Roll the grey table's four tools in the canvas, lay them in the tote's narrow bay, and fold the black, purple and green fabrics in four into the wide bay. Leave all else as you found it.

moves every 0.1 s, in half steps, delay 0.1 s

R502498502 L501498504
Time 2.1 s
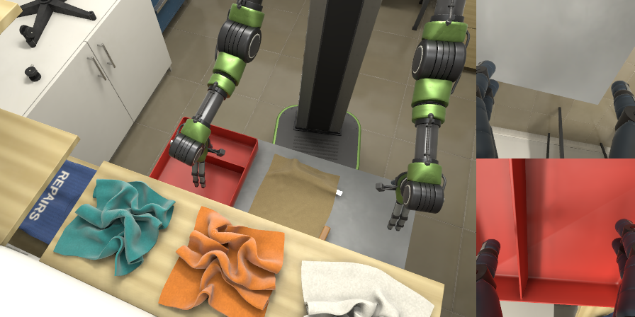C561 R452765394500600500483500402126t500425646i512574647m488574647e488680449 L603765357500600500517500598126t500575645i512426647m488426647e614675419

R506498501498496500500 L500498502498504502500
R512498498496490499500 L494500501495512503500
R523498493494482499500 L488502498491522507500
R530498488490474501500 L484504498488530510500
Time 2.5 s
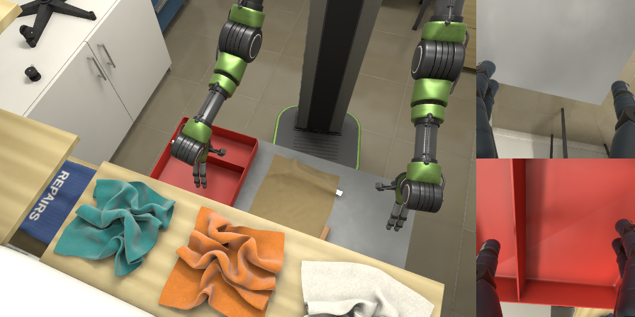C561 R454765394500600499486499401126t500425646i512574647m488574647e488681450 L602765357499600499521502598126t500575645i512426647m488426647e614675419

R534498487488468500500 L482502497486534512500
R538500487488466500500 L480502499484536512500
R538498487490466501500 L480500501484538510500
R540496490490466501500 L479500503485540508500
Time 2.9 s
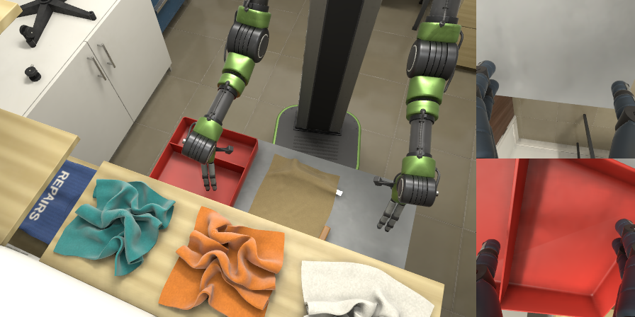C561 R459765391501600492505492400126t500425646i512574647m488574647e493685454 L598766356491599491541512591126t500575645i512426647m488426647e613680425

R539494494492464501500 L481498505487540508500
R539492496492464501500 L483496506487540508500
R539490498492464501500 L484492510489540506500
R540490500492466501500 L486492514489540504500
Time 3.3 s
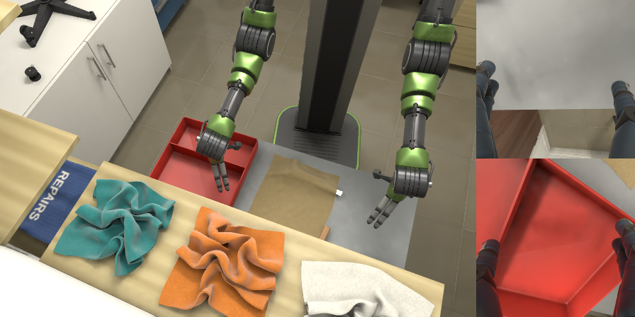C561 R466764389503599488527487404126t500425646i512574647m488574647e499689458 L595766356483598487561521577126t500575645i512426647m488426647e613686431

R540488502492466501500 L485490516489540504500
R540488504493466503500 L489488519488540502500
R539486508493464503500 L489486521490542501500
R539484510495464503500 L491484523490542501500
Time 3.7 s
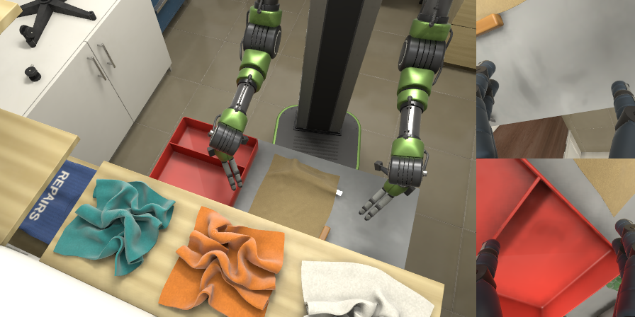C561 R473762389505599484546484413126t500425646i512574647m488574647e504693464 L592764359477596485577527558126t500575645i512426647m488426647e613690439

R537482511495464503500 L492482525490542499500
R536482513495464503500 L496482528490540499500
R536480517495464505500 L498480530492540497500
R536478519495466505500 L501478533493540495500
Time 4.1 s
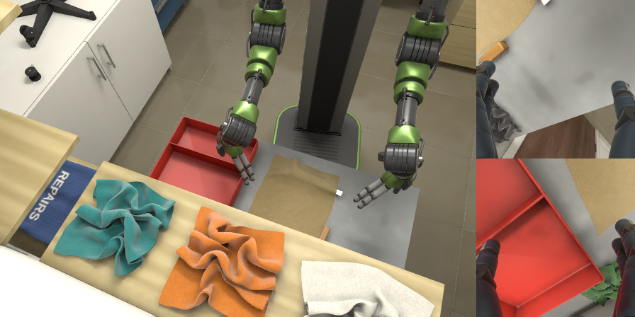C561 R480759390507598483565483426126t500425646i512574647m488574647e508697470 L591761363474596486589529534126t500575645i512426647m488426647e614694447

R535476521497466506500 L503476535493542495500
R535476523499466506500 L505476535493542493500
R533474525499464506500 L507474535493542491500
R532472527499464508500 L509472538493540491500
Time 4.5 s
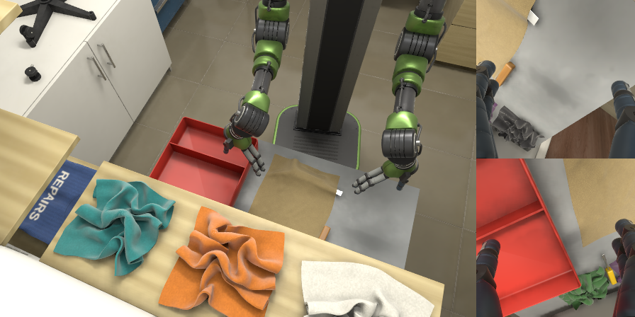C561 R486755394507598483580484442126t500425646i512574647m488574647e512699478 L591757369474596489596527509126t500575645i512426647m488426647e616698455

R530470529499466508500 L512470540494540489500
R530470533499466508500 L516468543494540489500
R527468534499466508500 L518466543494540487500
R525466536501466510500 L520464543496538485500
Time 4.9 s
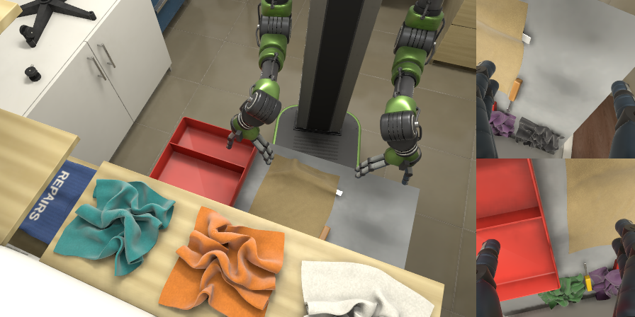C561 R491750399506598483591488461126t500425646i512574647m488574647e514702486 L594752376478597491597520484126t500575645i512426647m488426647e618701464

R523464538500466512500 L522460544496538483500
R521462537502466512500 L526458546497538481500
R520460541502466512500 L529456547495538481500
R518458543502466512500 L531454547495536479500
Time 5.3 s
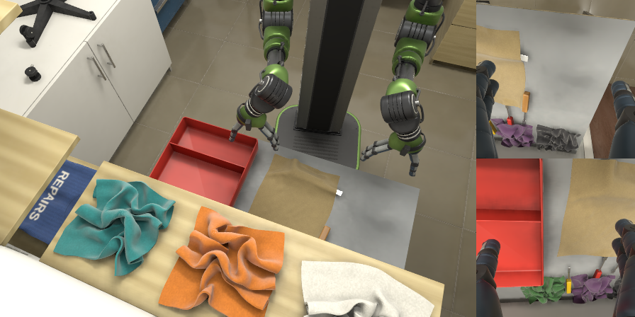C561 R495744405502599485598495481126t500425646i512574647m488574647e516703494 L598745383486599493591510461126t500575645i512426647m488426647e620703473

R516462541501470510500 L530458543497532481500
R511470532501478508500 L523466534498524486500
R507480519501486506500 L515478522499516490500
hold
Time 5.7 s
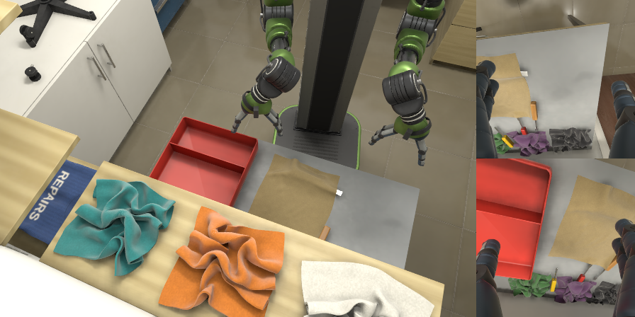C561 R498738412498599486600502498126t500425646i512574647m488574647e517704502 L603738390495600492583499444126t500575645i512426647m488426647e624703481

hold
hold
L502500502
hold
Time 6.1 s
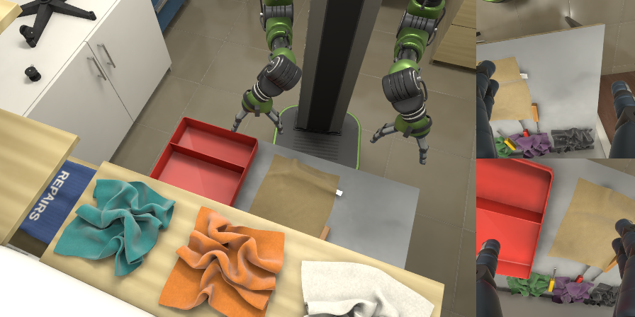C561 R498737412497599486600503500126t500425646i512574647m488574647e517704503 L603737391497600492582498443126t500575645i512426647m488426647e624703482

hold
R501498504
R501498504 L501498504
R501498504
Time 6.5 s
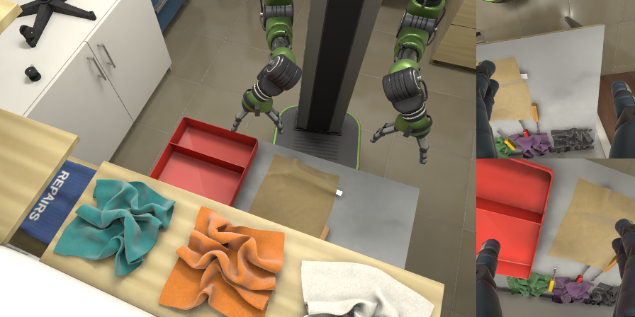C561 R498737412497599486600503500126t500425646i512574647m488574647e517704503 L604737391497600492582498443126t500575645i512426647m488426647e624703482

hold
hold
B501500499
B507502496
B518506491
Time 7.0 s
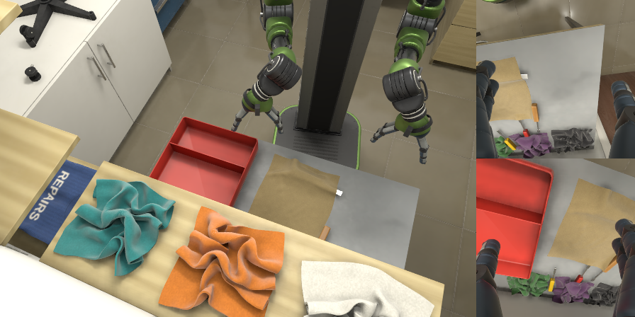C561 R498737412497599486600503499126t500425646i512574647m488574647e517704504 L604737391497600492582498442126t500575645i512426647m488426647e624703482

B529510484
B539513479
B548515475
B553516472
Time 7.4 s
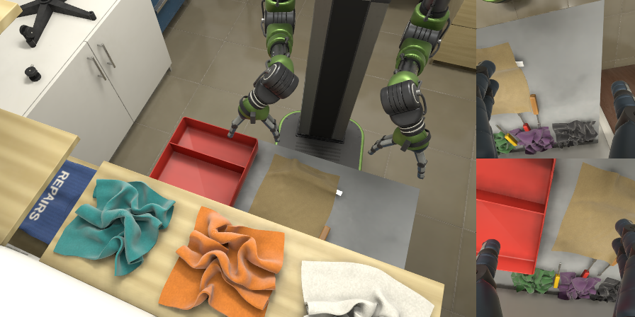C561 R495737403497599486600503494126t500425646i512574647m488574647e518704494 L599737376496600492579498438126t500575645i512426647m488426647e624703469

B554516471
B552516472
B548514474
B541512477
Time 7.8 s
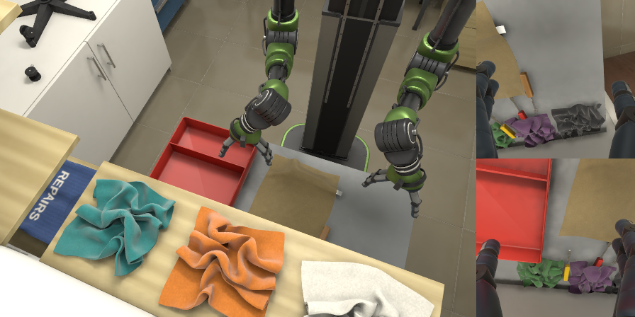C561 R488737385495599487599503486126t500425646i512574647m488574647e519704475 L590737349496600493573498432126t500575645i512426647m488426647e623703441

B532510482
B521507488
B509503495
hold
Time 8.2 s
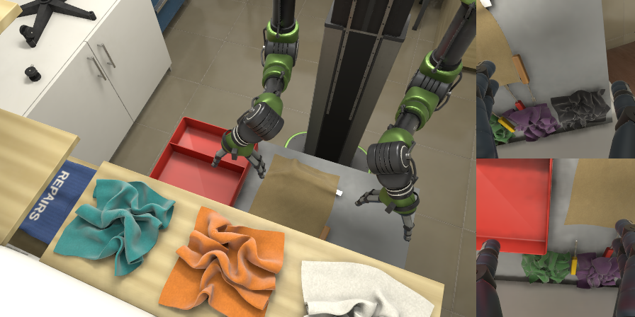C561 R483737376495599487598503481126t500425646i512574647m488574647e519704464 L583737336495600493570498429126t500575645i512426647m488426647e621703424

hold
hold
hold
hold
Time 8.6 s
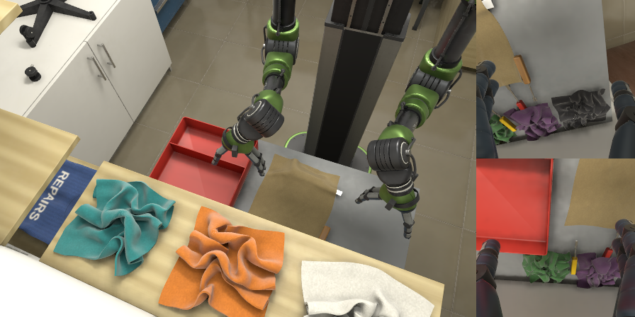C561 R484737378495599487598503481126t500425646i512574647m488574647e519704464 L584737338495600492570498429126t500575645i512426647m488426647e620703423

hold
hold
L501498506
hold
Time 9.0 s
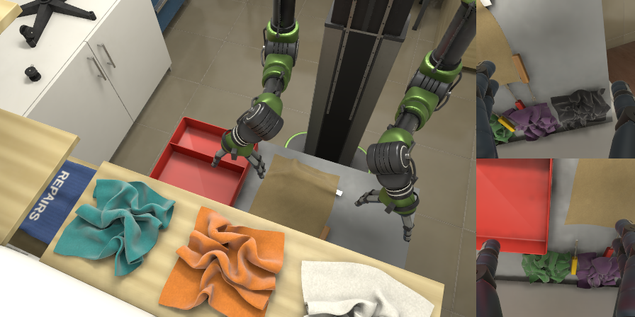C561 R484737377495599487598503481126t500425646i512574647m488574647e519704463 L583737336495600493570498429126t500575645i512426647m488426647e620703423

hold
hold
hold
R500506500e500506500 L502506500e500506500
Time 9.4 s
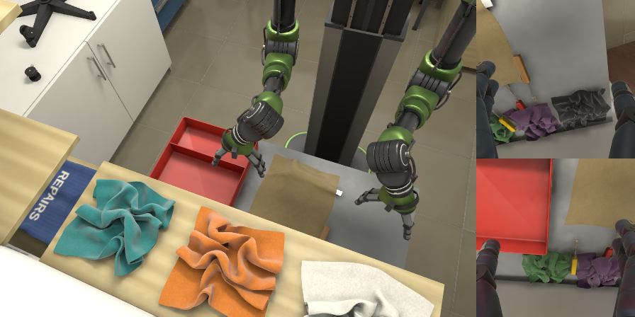C561 R484737377495599487598503481126t500425646i512574647m488574647e519704463 L583737337495600493570498429126t500575645i512426647m488426647e620703423

R502518502e500520500 L502518502e500520500
R501534504e500536500 L501536504e500536500
R501550504e500548500 L501550504e500548500
R500562502e500552502 L500562502e500552500
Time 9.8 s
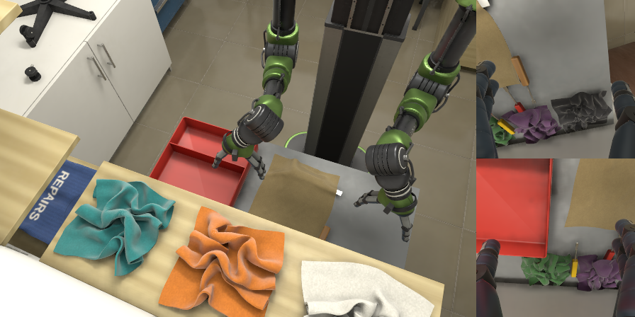C561 R484741377495599487598503481126t500425646i512574647m488574647e519706464 L583741337495600493570498429126t500575645i512426647m488426647e620706423

R500560500e500552500 L500560500e500552500
R500554500e500550500 L500554500e500550500
R502548502e500550500 L500546502e500550500
R502548502e500550500 L502548502e500550500
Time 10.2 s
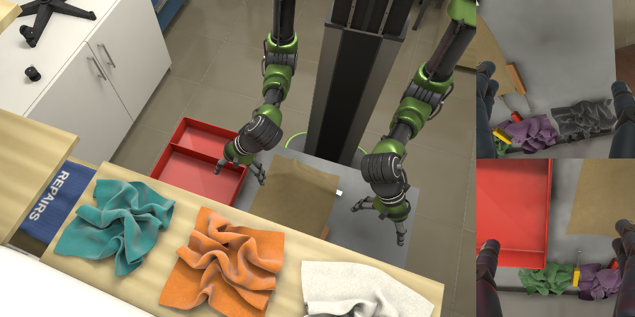C561 R483752377495599487598503481126t500425646i512574647m488574647e519716464 L583752337495600493570498429126t500575645i512426647m488426647e620715423

R502550502e500550500 L502550502e500550500
R500548502e500550498 L502548502e500550500
R500546502e500550498 L500546502e498550498
R500544502e500550498 L500544502e498550498
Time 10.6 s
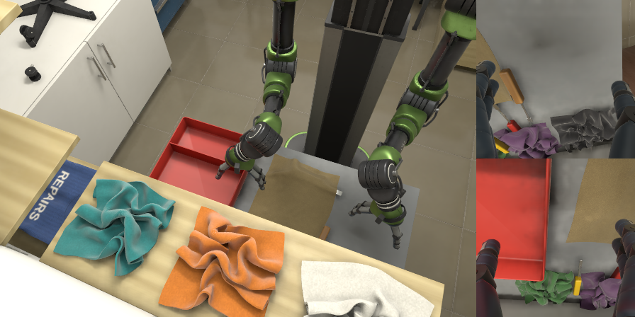C561 R484761377495599487598503481126t500425646i512574647m488574647e519724464 L583761337495600493570498429126t500575645i512426647m488426647e621724423

R502536502e499550496 L500536500e497550495
R502524502e499538496 L502524502e497538495
L502510502
L502502502
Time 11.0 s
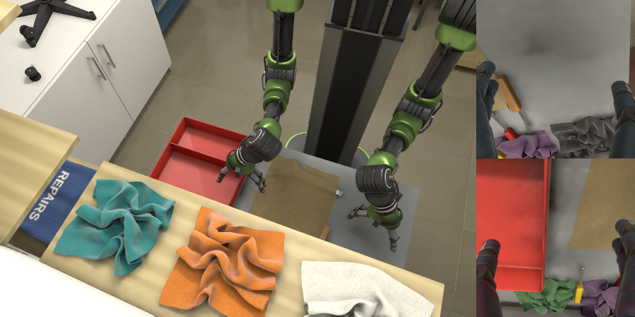C561 R484767377495599487598503481126t500425646i512574647m488574647e519733464 L583767337495600493570498429126t500575645i512426647m488426647e620733423

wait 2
L500500502t500499500i500501500m500501500
L497500508500506500500t500491500i500509500m500509500
L496502516500514498500t500488500i500512500m500512500
L492504527500524498500t500489500i500511500m500511500
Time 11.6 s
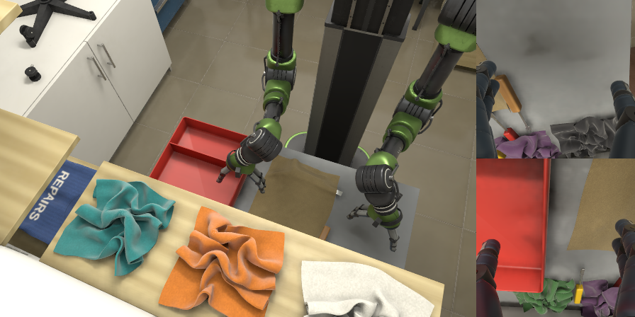C561 R484767377495599487598503481126t500425646i512574647m488574647e519734464 L583767337495600493569498428126t500573646i512428647m488428647e620734423

L489504533500532498500t500489500i500511500m500511500
L489504537500536498500t500489500i500511500m500511500
L488504539500536498500t500489500i500511500m500511500
L486506538502536498500t500489500i500511500m500511500
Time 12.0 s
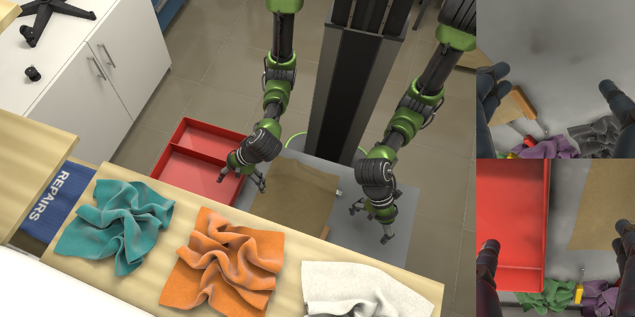C561 R484767377495599487598503481126t500425646i512574647m488574647e519734464 L582768342496600494556497417098t500558646i512443647m488443647e624734428

L486506538502536498500t500489500i500511500m500511500
L487504536502536498500t500489500i500511500m500511500
L488504539500536498500t500489500i500511500m500511500
L488504539500536498500t500489500i500512500m500512500
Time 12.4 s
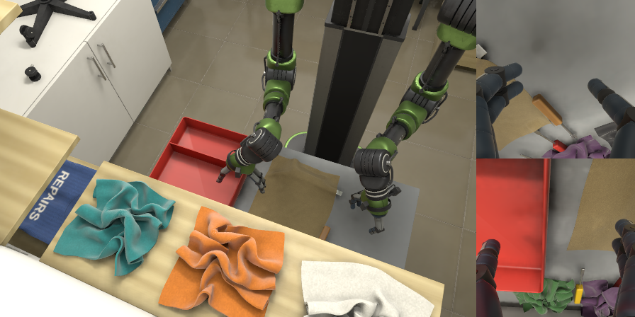C561 R484767377495599487598503481126t500425646i512574647m488574647e519734464 L579769349496600496536498407072t500545646i512456647m488456647e628733433

L488506539500536498500t500488500i500512500m500512500
L487506536500536498500t500497499i500503499m500503499
L487504536502536498500t500488497i500509498m500509498
L486504538502536498500t500497500i500502500m500502500
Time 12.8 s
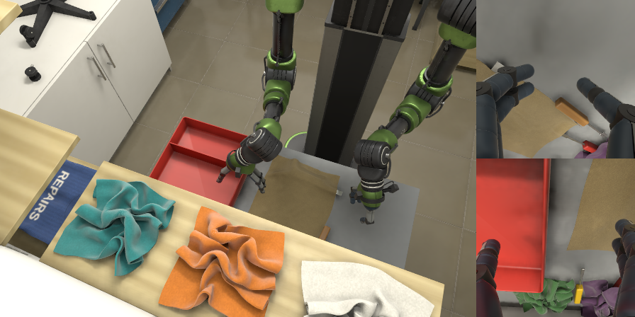C561 R484767377495599487598503481126t500425646i512574647m488574647e519734463 L577770355497600497514497401047t500533646i512468647m488468647e633732437

L488504539502536498500t500488498i500509499m500509499
L486504538500536500500t500501501i500501501m500501501
L486506538500536500500
L489506537500536498500
